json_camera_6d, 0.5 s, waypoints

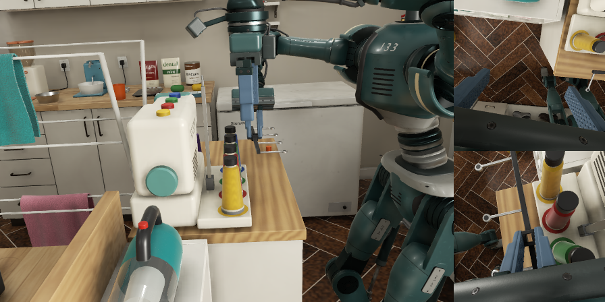R 72 -44 1022, 3 97 -26, -100 4 1, 16. L 40 -80 676, 6 94 33, 14 -33 93, 110. Base. Camera 480, -5 -94 -33
{"right": {"position": [0.072, -0.044, 1.022], "rotation": [-0.019, -0.255, -0.967, -0.999, 0.038, 0.010], "gripper": 0.016}, "left": {"position": [0.040, -0.080, 0.676], "rotation": [-0.989, 0.008, 0.147, 0.136, -0.334, 0.933], "gripper": 0.110}, "base": [0.000, 0.000, 0.000]}

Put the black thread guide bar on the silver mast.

{"right": {"position": [-0.002, -0.171, 0.983], "rotation": [0.001, -0.395, -0.919, -1.000, -0.002, 0.000], "gripper": 0.000}, "left": {"position": [0.040, -0.080, 0.675], "rotation": [-0.989, 0.008, 0.147, 0.136, -0.334, 0.933], "gripper": 0.110}, "base": [0.000, 0.000, 0.000]}
